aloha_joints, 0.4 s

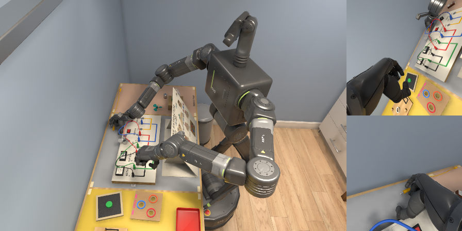R joints 44 35 -67 83 9 -73 128, 570 -255 22, 40 19 -90, 44 -90 1, 40, tips 15 8 120, 15 82 117, 6 44 75, -10 40 66, -21 39 60. L joints 99 59 -104 112 75 -42 8, 487 196 250, 19 8 -98, -65 76 -6, 9, tips 18 -30 106, 18 -64 108, 6 -44 74, -10 -40 66, -21 -39 59. Torso joints 376. Base. Camera 599 761 1118, -26 -66 -70, -94 33 4
[1.723, 1.034, -1.820, 1.962, 1.311, -0.738, 0.136, 0.10, 0.018, -0.030, 0.106, 0.018, -0.064, 0.108, 0.006, -0.044, 0.074, -0.010, -0.040, 0.066, -0.021, -0.039, 0.059, 0.761, 0.610, -1.172, 1.442, 0.150, -1.276, 2.230, 0.42, 0.015, 0.008, 0.120, 0.015, 0.082, 0.117, 0.006, 0.044, 0.075, -0.010, 0.040, 0.066, -0.021, 0.039, 0.060, 0.376, 0.000, 0.000, 0.000]

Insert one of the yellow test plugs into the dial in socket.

[1.723, 1.033, -1.820, 1.962, 1.311, -0.738, 0.136, 0.10, 0.018, -0.029, 0.106, 0.017, -0.064, 0.108, 0.006, -0.044, 0.075, -0.010, -0.040, 0.066, -0.021, -0.039, 0.060, 0.763, 0.744, -1.178, 1.511, 0.222, -1.027, 2.052, 0.17, 0.017, 0.025, 0.106, 0.017, 0.066, 0.107, 0.006, 0.044, 0.075, -0.010, 0.040, 0.066, -0.021, 0.039, 0.060, 0.376, 0.000, 0.000, 0.000]
